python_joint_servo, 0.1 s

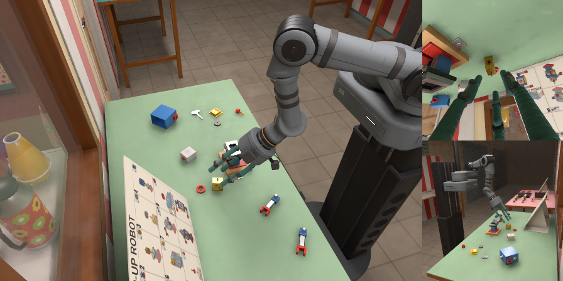R joints -73 106 73 121 151 63 128, 508 -51 83, 61 -20 -76, -10 94 -33, 53. Torso joints 916. Base. Camera 697 568 881, -18 -69 -71, -96 28 -3
arm.servo_j([-1.277, 1.846, 1.278, 2.111, 2.642, 1.106, 2.238])
arm.gripper.move(0.053)
torso.move(0.916)
base.move(0.000, 0.000, 0.000)

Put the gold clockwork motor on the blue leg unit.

arm.servo_j([-1.248, 1.816, 1.344, 2.048, 2.642, 1.109, 2.236])
